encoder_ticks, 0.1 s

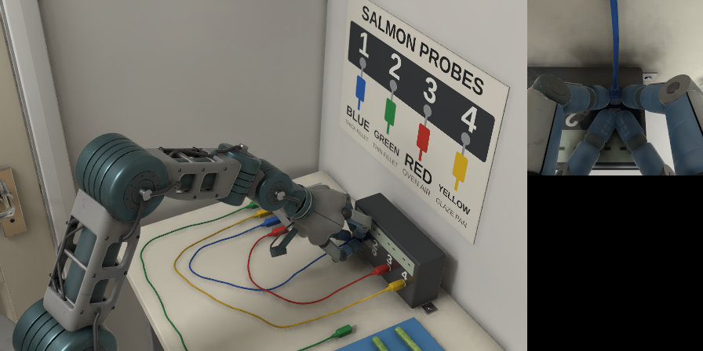R joints 36 -48 22 104 12 9 -35, 759 -49 939, 72 -6 -69, 55 66 51, 13, tips 0 -20 156, 21 0 157, 0 12 152, -11 0 153. Torso joints 515. Camera 69 -826 1826, 43 68 -59, 85 -53 0
2458,1501,2295,3232,2188,2149,1648,13,0,-20,156,21,0,157,0,12,152,-11,0,153,515

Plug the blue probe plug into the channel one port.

2459,1496,2292,3243,2191,2140,1651,32,0,-29,157,29,0,157,0,25,155,-25,0,156,515
